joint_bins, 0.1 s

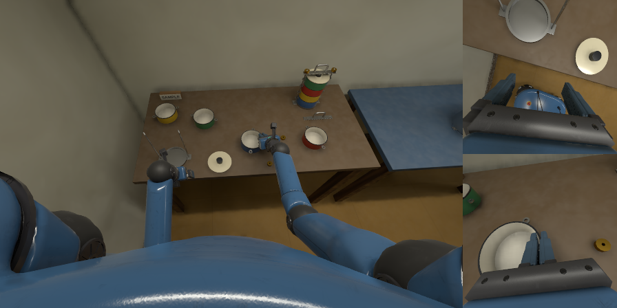R joints -6 16 62 22 -28 152, 687 -113 798, 75 26 -60, 32 -95 1, 7. L joints 6 -16 125 1 -90 -172, 396 246 867, 32 1 -95, 24 -97 7, 94. Torso joints 708. Base. Camera 97 5 1617, 50 4 -87, 7 -100 0

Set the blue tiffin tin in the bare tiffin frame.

128 126 138 125 121 131 0 128 128 128 128 128 128 255 128 128 128 128
